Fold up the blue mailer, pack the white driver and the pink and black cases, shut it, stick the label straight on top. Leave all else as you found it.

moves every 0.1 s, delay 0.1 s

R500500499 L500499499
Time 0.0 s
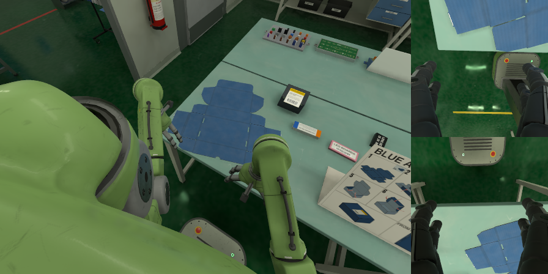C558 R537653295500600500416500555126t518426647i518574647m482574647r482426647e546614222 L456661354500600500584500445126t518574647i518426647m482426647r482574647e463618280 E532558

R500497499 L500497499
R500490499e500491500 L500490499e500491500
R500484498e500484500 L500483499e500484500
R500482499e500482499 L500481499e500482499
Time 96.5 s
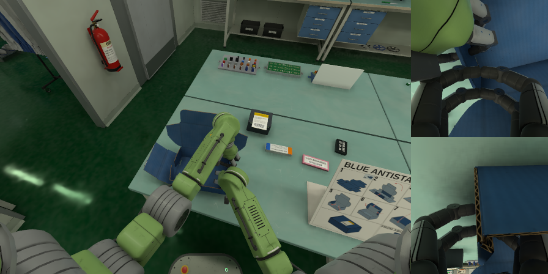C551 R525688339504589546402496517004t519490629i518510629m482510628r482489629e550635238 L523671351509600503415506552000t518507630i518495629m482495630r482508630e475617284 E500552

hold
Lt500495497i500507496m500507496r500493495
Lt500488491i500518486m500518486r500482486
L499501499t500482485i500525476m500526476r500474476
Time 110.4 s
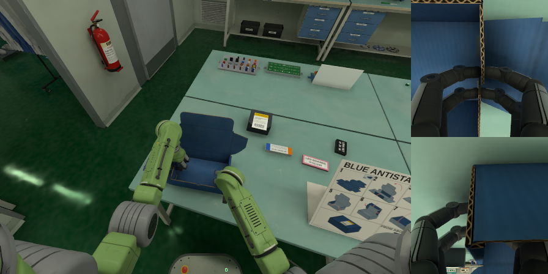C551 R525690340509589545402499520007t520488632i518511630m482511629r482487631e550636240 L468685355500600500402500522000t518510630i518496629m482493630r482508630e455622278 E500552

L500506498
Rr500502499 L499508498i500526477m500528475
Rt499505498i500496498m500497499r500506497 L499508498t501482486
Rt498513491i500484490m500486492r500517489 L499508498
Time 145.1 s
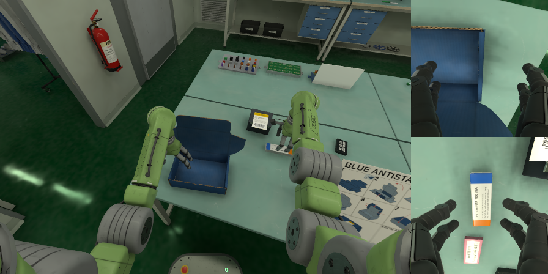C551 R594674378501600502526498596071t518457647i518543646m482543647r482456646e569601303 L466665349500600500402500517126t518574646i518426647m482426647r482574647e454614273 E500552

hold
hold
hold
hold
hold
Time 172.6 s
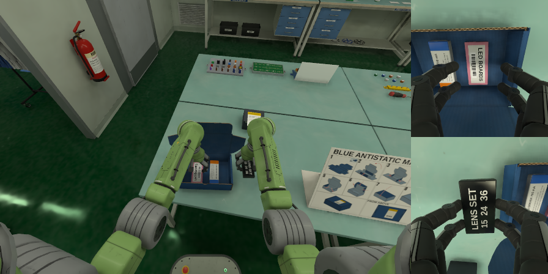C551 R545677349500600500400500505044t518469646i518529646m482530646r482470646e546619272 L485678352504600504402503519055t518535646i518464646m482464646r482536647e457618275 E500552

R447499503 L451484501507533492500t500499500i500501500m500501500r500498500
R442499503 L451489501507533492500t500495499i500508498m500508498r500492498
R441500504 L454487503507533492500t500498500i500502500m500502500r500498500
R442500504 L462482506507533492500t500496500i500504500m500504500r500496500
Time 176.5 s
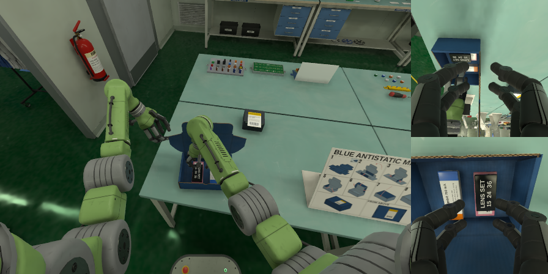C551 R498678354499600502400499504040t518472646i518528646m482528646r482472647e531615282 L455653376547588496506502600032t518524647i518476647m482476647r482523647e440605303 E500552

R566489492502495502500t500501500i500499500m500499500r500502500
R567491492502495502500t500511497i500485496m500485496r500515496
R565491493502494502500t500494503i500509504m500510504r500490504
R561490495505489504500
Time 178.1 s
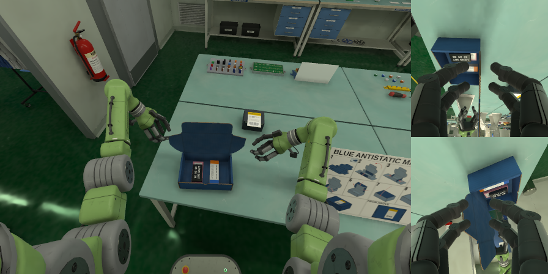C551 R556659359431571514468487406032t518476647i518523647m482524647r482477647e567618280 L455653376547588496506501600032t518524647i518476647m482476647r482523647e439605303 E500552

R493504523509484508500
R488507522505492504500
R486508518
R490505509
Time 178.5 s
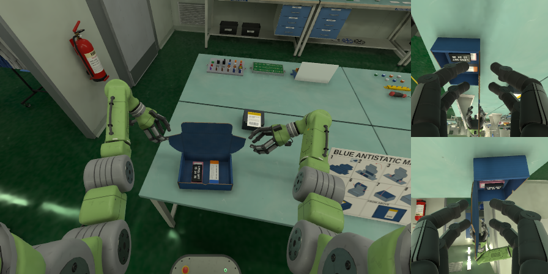C551 R554660368420559503494498400032t518476647i518523647m482524647r482477647e573612295 L455653376547588496506501600032t518524647i518476647m482476647r482523647e439605302 E500552

R496501502
hold
hold
hold
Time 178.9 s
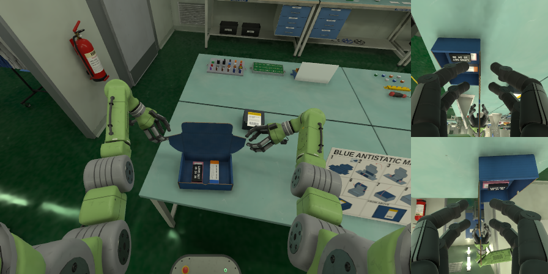C551 R552662371420560504494498400032t518476647i518523647m482524647r482477647e572612298 L455653376547588496506501600032t518524647i518476647m482476647r482523647e439605302 E500552

hold
R499500499
hold
R498499498
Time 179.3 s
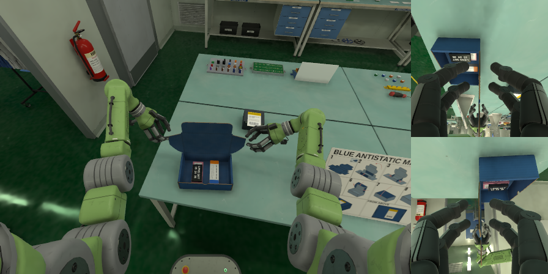C551 R552662371420560504493498400032t518476647i518523647m482524647r482477647e572612297 L455653376547588496506502600032t518524647i518476647m482476647r482523647e439605302 E500552

hold
hold
hold
R494503499t500502499i500498499m500498499r500502499 L506511499t500499500i500501500m500501500r500499500
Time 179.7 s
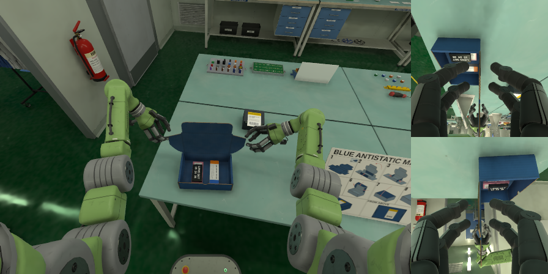C551 R552662371420560504493498400032t518476647i518523647m482524647r482477647e572613297 L455653376547588496506501600032t518524647i518476647m482476647r482523647e439605303 E500552

R488508500t500509497i500488496m500488496r500512496 L512523499t500495499i500508498m500508498r500492498
R485510500500499500500t500503500i500498500m500498500r500503500 L515528499t500498500i500502500m500502500r500497500
R485509500t500505499i500493499m500493499r500507499 L514526500t500497499i500503499m500504499r500496499
R485509499t500515495i500479492m500480492r500521492 L512522499t500492498i500510497m500510497r500490497
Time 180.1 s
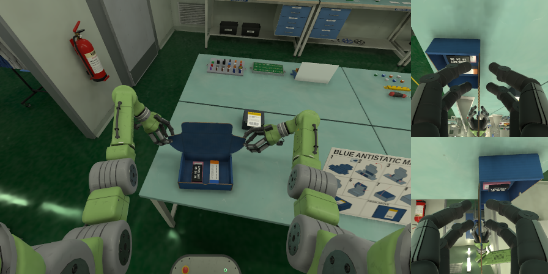C551 R548665371420560504494498400019t518482645i518517645m482517645r482483645e570614298 L459661376547588495506502600024t518521646i518480646m482480646r482519646e441609302 E500552

R486509499t500503501i500498501m500498501r500502501 L509517498t500496501i500503501m500504501r500496501
R492505499t500500502i500501503m500501503r500499503 L504508498t500498501i500502501r500498501
R497502498t500498501i500501502m500501502r500500501 L501502498t500498501i500501502m500501502r500499502
Rt500517492i500476487m500476488r500525487 Lt500495500i500504500m500504500r500496500
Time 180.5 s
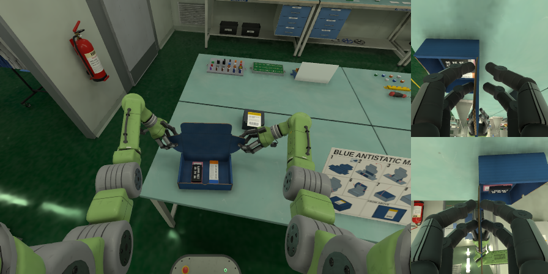C551 R543669372420560503494498400009t518486646i518512646m482512646r482488646e568616297 L463668376547588496506502600016t518516647i518484646m482484647r482515646e443613302 E500552

Rt500530482i500459471m500460472r500541471 Li500504500m500505500r500495500
Rt500495502i500504502m500504502r500497502 Lt500495500i500505500m500505500r500495500
R500498498501501500500t500507497i500486494m500485493r500515493 L500499498500499500500t500495500i500504500m500505500r500495500
R499499495501507500500t500520488i500470480m500469479r500532478 L500498496500493500500t500495500i500505500m500500499r500495500e501509493
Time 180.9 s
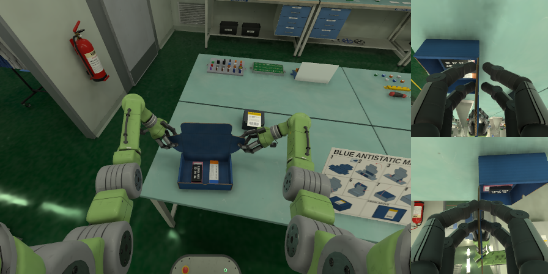C551 R543669371420560504494498400000t518492643i518505643m482507644r482493644e568616297 L463668376547588496506502600007t518511646i518488646m482488647r482510647e443613301 E500552

R498499491500514500500t500529481i500461468m500459468r500542466 L500498492500486500500t500495500i500505500r500495500
R497499487500522500500i500463469m500461468 L501499487500478500500t500501500i500505500
R495498484500528500500t500527482i500464471 L502499484500472500500t500494497i500508496m500511496r500492496
R492498482500531500500t499524484i500465471m500461469 L505499484500469500500t500487493i500516491m500521491r500484491
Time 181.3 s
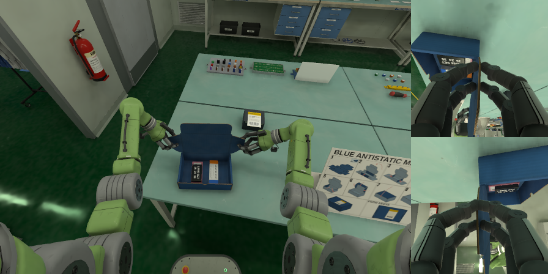C551 R543669368424561523470499405000t520495642i518502642m482506643r482494644e562627277 L463668373546589507482502598000t518509647i518493647m482488646r482505647e444620289 E500552

R490499483500533501500r500540468 L507499485500468500500t500481490i500521488m500527487r500479487
R488500486501535501500t498524483 L510500486500466500500t500481490i500519489m500525488
R486501487501535500500 L512501487500464500500m500523488r500478487
R484500489500535500500r500540467 L514500489500464500500m500522489
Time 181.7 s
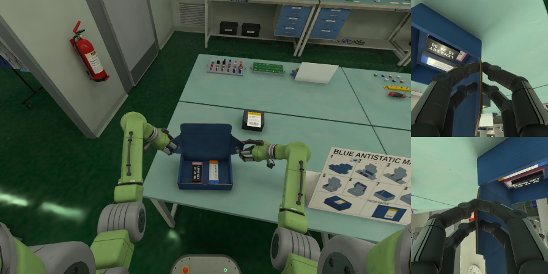C551 R540669364445562556429499430000t520494643i518503642m482505643r482493644e551634252 L465668368536589528438501578000t519507646i518494646m482492645r482505646e448627273 E500552

R483500490501535500500 L515500490501465500500
R483500491503534500500 L516500491502467500500
R483501491504532500500 L516500491503469499500
R483502492506529501500 L515502492505471499500
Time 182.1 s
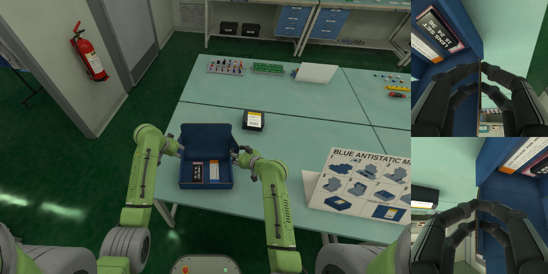C551 R535669361474562574405500468000t520494643i518503642m482505643r482493644e548634238 L469668365520589542410500544000t519507646i518494646m482493646r482506646e451629264 E500552

R483504493509527501500 L515503492507473498500
R485506492512524501500 L513505490511476498500
R487507491516520501500 L511507488514480497500i500521488m500520490
R491509490519512501500 L507510487517488497500
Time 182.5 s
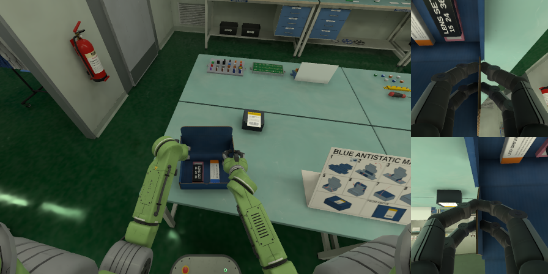C551 R530671358506554584400500508000t520494643i518503642m482505643r482493644e552635233 L474670362502583555400500505000t519507646i518493646m482493646r482506646e452632255 E500552

R495511489521505500500 L504513486520496498500
R498513489521500498500r500541467 L501515486520501499500
R498513490521497498500 L500515488519502500500
R499513491519496497500 L499515490518503501500
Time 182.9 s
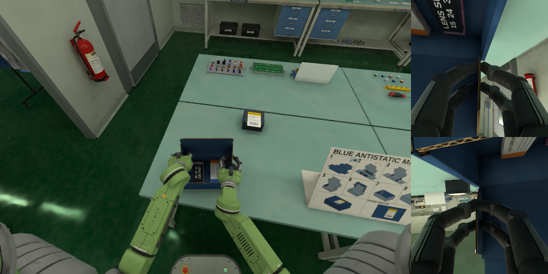C551 R529675355517529594402496519000t520494642i518503642m482505643r482493644e556640230 L475673358498566575400504494000t519506646i518493646m482493646r482506646e447636240 E500552

R500513493517496497500 L499515492517505501500
R499511495514496497500 L499513493514505501500
R499508497511496497500 L499511495510503502500
R498505498507498497500 L500507497505502501500
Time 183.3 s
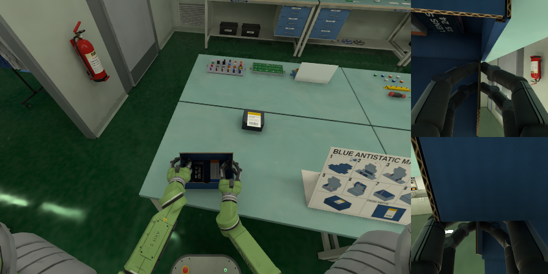C551 R529680351512505599401495512000t520494642i518503642m482505643r482493644e556644229 L474678355502545589400504500000t519506646i518493646m482493646r482506646e442639229 E500552

R498502499503499498500
L501503499
L501503499500501501500
hold
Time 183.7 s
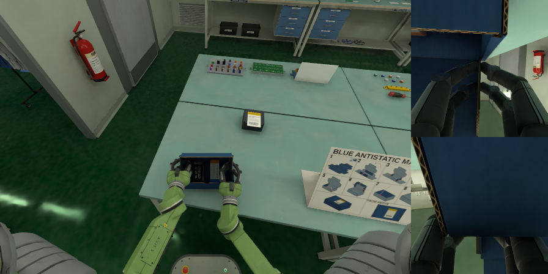C551 R529680351511501599401496511000t520494642i518503642m482505643r482493645e556644229 L474679355503542591400504501000t519506646i518493646m482493646r482506646e442639228 E500552

R498499501
Lt500485492i500519490m500518491r500478488
Lt500493497i500509496m500508496r500490495
Lt500501500i500500501m500500501r500500501
Li500499500m500499500r500501500
Lt500501500i500498500m500498500r500501500
Lt500501499i500498499m500498499r500501499
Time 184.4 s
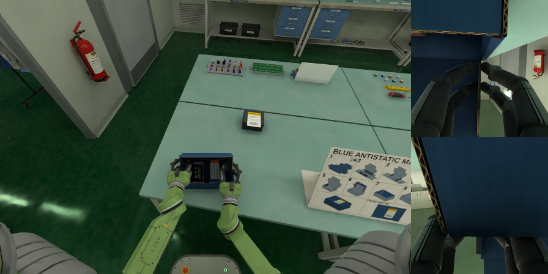C551 R529680351510501599401496511000t520494642i518503642m482505643r482493645e556644230 L474679354503542591400503502001t519509647i518492646m482492647r482509647e442639228 E500552

Lt500503500i500496500m500496500r500502499
L500501500500500500500t500508499i500493500m500493500r500508499
Lt500508500r500509499
Lt500507500i500495501m500495501r500508500
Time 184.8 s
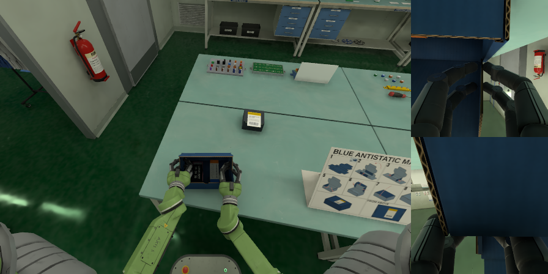C551 R529680351510501599401496510000t520494642i518503642m482505643r482493645e556644229 L474679354503542591400503502013t519516646i518487646m482487646r482514646e442639228 E500552

L500499499t500504500i500496501m500496501r500503500
L501493487500499500500t500505499i500495500m500496500r500502500
L502486469500498500500t500501500m500496500
L499480455500494502500t500504500i500492500m500492500r500506500
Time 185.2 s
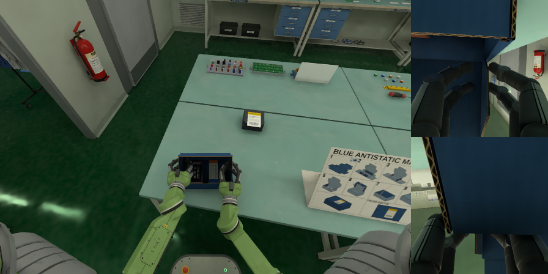C551 R529680351510501599401497510000t520494642i518503642m482505643r482493645e556644229 L474678352503542591400503502023t519522646i518482647m482482647r482519646e441638227 E500552

L492475450501489504500t500509500i500488500m500488500r500512500
L477475463501481508500t500514500i500484500m500484500r500516500
L462480485501472512500t500515500i500484500m500484500r500516500
L460481501499466508500
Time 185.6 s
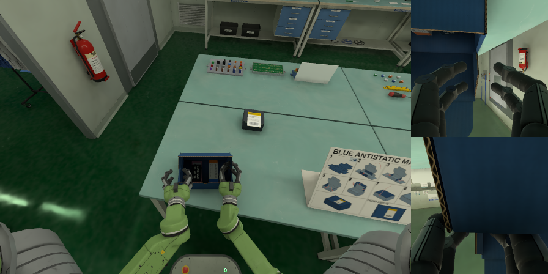C551 R529680352510501599401497510000t520494642i518503642m482505643r482493645e556644230 L470669335486542590401497486045t519531646i518470646m482470647r482530646e428634221 E500552

L468478509498464500500
L480476512497466490500
L490475514497469481500
L496475514498470475500m500499500
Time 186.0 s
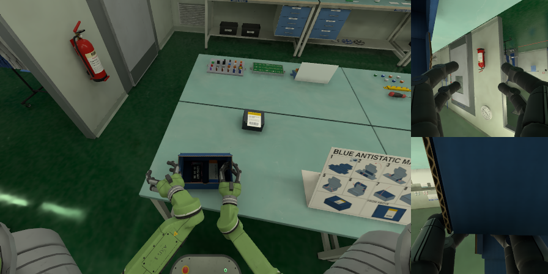C551 R529680351510501599401497510000t520494642i518503642m482505643r482493645e556644229 L454660337445547569421498438065t519541646i518460646m482460647r482540646e443638236 E500552

L498475515498471474500
L498475515498472473500
L497475516498473473500
L500475516499473473500
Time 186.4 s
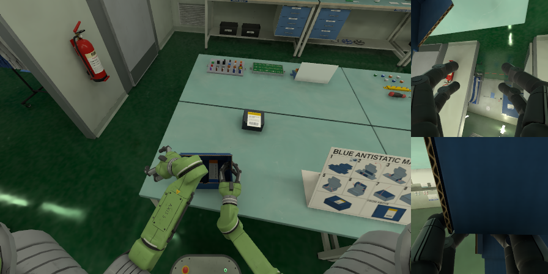C551 R529680351510501599401497510000t520494642i518503642m482505643r482493645e556644230 L454652342443568547451518415065t519541646i518460646m482459647r482541646e452635250 E500552

L504474517499474473500
Re500501501 L520475519499482475500e508461535
L540477521501492477500
L554481521502500480500
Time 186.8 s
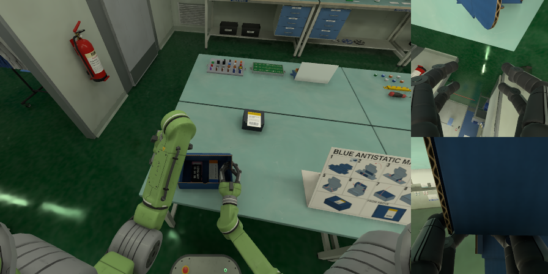C551 R529681351510501599401497510000t520494642i518503642m482505643r482493645e556644229 L457642349460587528492527404065t519541646i518459646m482459647r482541646e458623267 E500552

L560484521503504482500
L560491518504505484500
Rt499522485r500544465 L559502512504505484500
Rm500463468r500542466 L547511505503504487500
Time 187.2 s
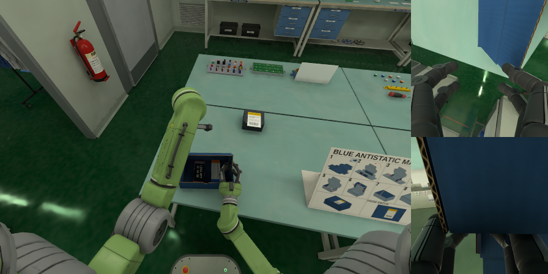C551 R529681351510501599401497510000t520496641i518503642m482504643r482492645e556645229 L484636358487594531497531405066t518541646i518459646m482459647r482541646e465614277 E500552

L536514501503504489500
Rm500463469 L522511499502503493500e502511497
L509505498e501507498
Ri500463470 Le500504499
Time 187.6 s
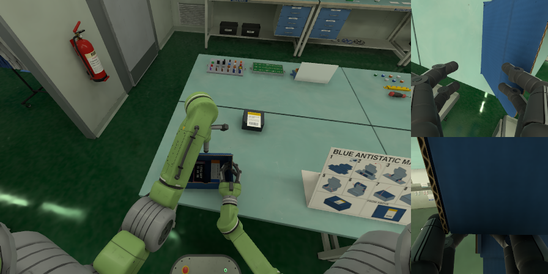C551 R529680351510501599401497510000t520495642i518503643m482504643r482492645e556645229 L497640359499594534498534406066t519541646i518459646m482459647r482541646e466616277 E500552

Rt498524484 L500500499501500499500
hold
hold
hold
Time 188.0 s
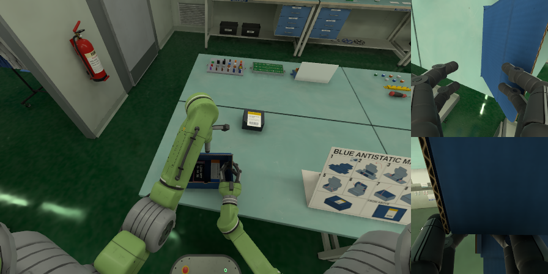C551 R529680351510501599401497510000t520495642i518504643m482504643r482492645e556645229 L498640359501594534498534406066t519541646i518459646m482459647r482541646e466616277 E500552

hold
L499500498
L498500498
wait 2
L497500496498501500500t500501500i500499500m500499500r500501500
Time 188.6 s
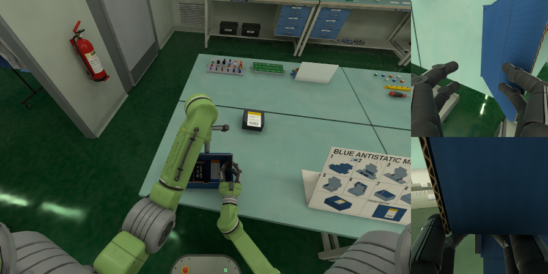C551 R529680351510501599401497510000t520495642i518504643m482504643r482492645e556645229 L498640359501594534498534406066t519541646i518459646m482459647r482541646e466617276 E500552

L495501492496502500500
L496506488493501500500r500502500
L497511486491500500500t500499500r500501500
L498516486490500500500
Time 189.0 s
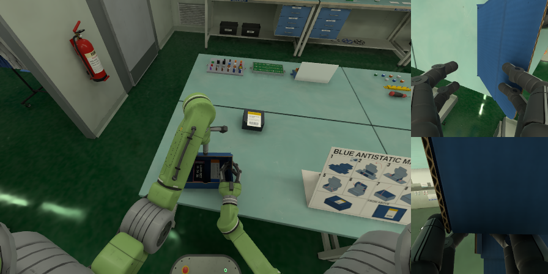C551 R529680351510501599401497510000t520495642i518504643m482504643r482492645e556645229 L497641356501596529496529404067t519542646i518459646m482459647r482540646e465616276 E500552

L499520487490500500500i500501500m500501500r500500501
L500523489489500500500
Rm500464470 L500527492489500501500t500501501i500502500m500502500r500500501
L500529496490500501500t500503501r500502500
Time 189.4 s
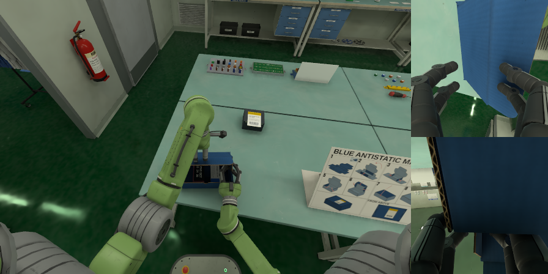C551 R529680351510501599401497510000t519495642i518503643m482504643r482492645e556645229 L496649351501599512496512401062t519537646i518459646m482459647r482538646e465613278 E500552

L499528500491500500500t500502501i500502500m500502500r500501500
L500525502492500500500m500502500r500503501
L500523504493500500500t500498500i500502500m500503500r500503502
L500518506494500499500t500495499i500507499m500507499r500492500
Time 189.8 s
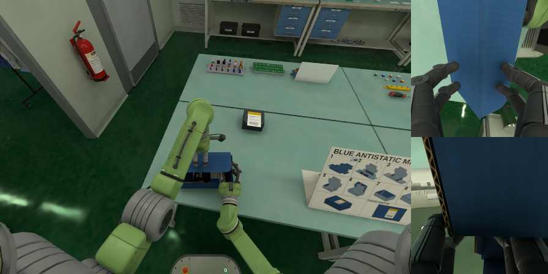C551 R529680351510501599401497510000t519495642i518504643m482504643r482492645e556645229 L496659351499600499496499400062t519539647i518461646m482461647r482538645e466613282 E500552

L500514506495500499500t500494499i500509499m500508499r500487499
L500509503497500500500t500494500i500508499m500508499r500487499
Lt500495500
Li500504500
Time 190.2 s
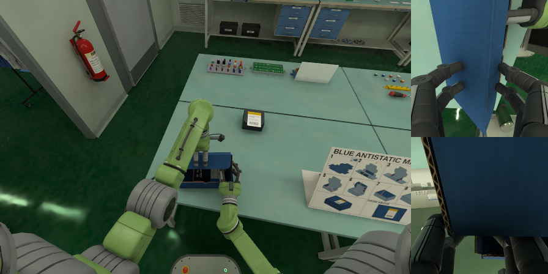C551 R529680351510501599401497510000t519495642i518504643m482504643r482492645e556645229 L496664353499600491496491401050t519534646i518468645m482468646r482533646e467611288 E500552

Lr500493499
Lt500499500i500502500m500501500r500495499
L499502499t500502500i500499500m500499500r500498500
Rt499519488i500469478m500470478r500536474 Li500498500m500498500r500499500
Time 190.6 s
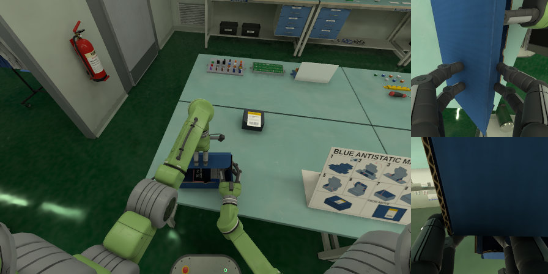C551 R529680351510501599401497510000t519495642i518504643m482504643r482492645e556645229 L496664353499600491496491400048t519532646i518468646m482469646r482531646e467611288 E500552

Rt499505498i500489494m500489494r500516491 Lt500502500m500497500r500499500
Rt499492503i500509502m500508502r500496500 Lt500502500i500498501m500497501r500499500
Rt499489504i500513503m500512503r500491501 Li500498501
Ri500511503m500513503r500491501 Li500498501
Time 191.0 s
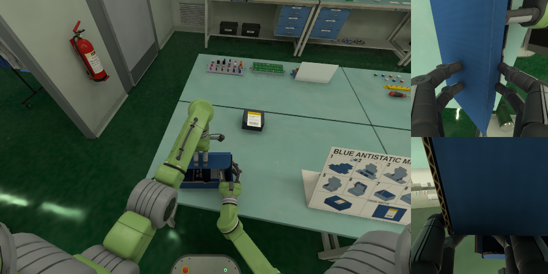C551 R529680351510501599401497510000t520493643i518506644m482506644r482491645e556645229 L496664353499600491496491400052t519535646i518466646m482466646r482534646e467612288 E500552

Rt499493502m500508502 Lt500501500i500498500m500498500r500503500
Rt500498501m500503501r500498501 Lt500502501m500498500r500504501
Li500498500m500498500
Rt500501500m500499500r500501500
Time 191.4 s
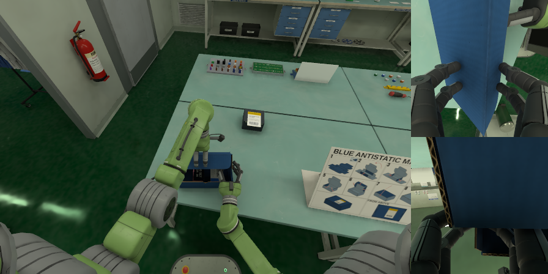C551 R529680351510500599401497510018t518482647i518516646m482517647r482483646e556645229 L496664353499600491496491400057t519537646i518463646m482464647r482537646e467612288 E500552

hold
L500499499
hold
Lt500498499r500498500
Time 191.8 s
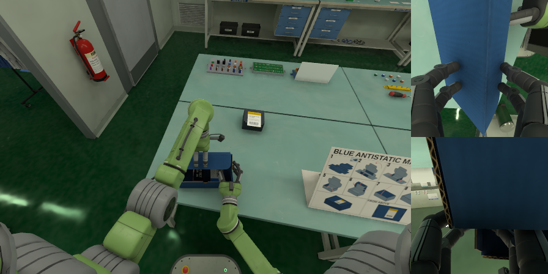C551 R529680351510500599401497510017t518483647i518516647m482517647r482483647e556645229 L496664353499600491496491400060t519539647i518462646m482463647r482539647e467612288 E500552

hold
Lr500497500
Lt500498500
R499499499 Lr500497500
R499498499 Lt500497500r500496500
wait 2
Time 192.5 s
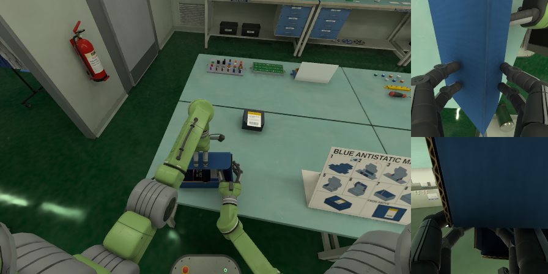C551 R528679351510500599401497510017t518483647i518516647m482517647r482483647e556645229 L496664353499600491496491400060t519538646i518462646m482463647r482539647e467611288 E500552

Li500501500
Lr500496499
R499500496 L499501500m500501500r500498499
R498500480 L500503501500499500500t500495499i500506499m500507499r500493499
R497499462 L500504503t500494499i500509499m500510499r500491499
